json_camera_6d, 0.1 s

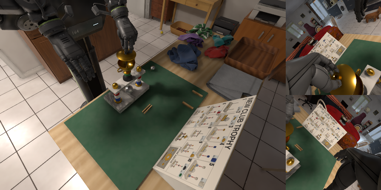R -206 -91 444, -10 58 81, 77 56 -31, 81, tips 13 -13 102, 18 92 103, 3 92 104, -11 92 101, -23 89 85. L -70 -189 549, -3 62 79, -55 -67 50, 15, tips 13 -23 104, 21 -50 106, 6 -51 105, -8 -36 47, -18 -35 43. Base. Camera 657, 3 -61 -79
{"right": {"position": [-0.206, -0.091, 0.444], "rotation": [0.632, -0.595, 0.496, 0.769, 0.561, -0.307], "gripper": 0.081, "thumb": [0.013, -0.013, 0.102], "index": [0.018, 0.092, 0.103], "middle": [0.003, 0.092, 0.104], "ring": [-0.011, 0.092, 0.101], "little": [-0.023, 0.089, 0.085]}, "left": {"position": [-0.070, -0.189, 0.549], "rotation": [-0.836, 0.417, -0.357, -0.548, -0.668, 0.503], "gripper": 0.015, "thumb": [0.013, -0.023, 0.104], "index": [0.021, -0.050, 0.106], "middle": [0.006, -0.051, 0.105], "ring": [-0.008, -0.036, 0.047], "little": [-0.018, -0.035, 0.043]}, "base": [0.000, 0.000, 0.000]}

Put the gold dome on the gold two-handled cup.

{"right": {"position": [-0.205, -0.090, 0.443], "rotation": [0.633, -0.594, 0.497, 0.768, 0.561, -0.307], "gripper": 0.081, "thumb": [0.013, -0.014, 0.101], "index": [0.018, 0.092, 0.102], "middle": [0.003, 0.092, 0.104], "ring": [-0.011, 0.092, 0.101], "little": [-0.024, 0.090, 0.084]}, "left": {"position": [-0.073, -0.190, 0.555], "rotation": [-0.836, 0.416, -0.357, -0.547, -0.674, 0.497], "gripper": 0.000, "thumb": [0.014, -0.037, 0.101], "index": [0.019, -0.041, 0.103], "middle": [0.005, -0.045, 0.103], "ring": [-0.008, -0.035, 0.048], "little": [-0.018, -0.035, 0.043]}, "base": [0.000, 0.000, 0.000]}
